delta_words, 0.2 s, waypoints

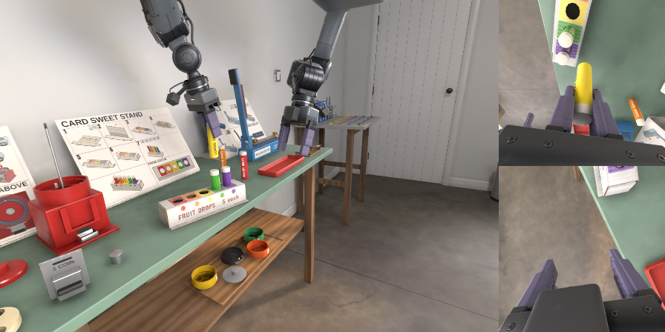R 116 182 747, -27 94 -21, -62 0 79, 78. L -113 119 752, 21 96 18, -67 0 75, 24. Base. Camera 1176, -2 29 96, 100 6 0

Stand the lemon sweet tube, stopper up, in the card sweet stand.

L left 16 down 3 near 46 cw 2 close 5 B500500500
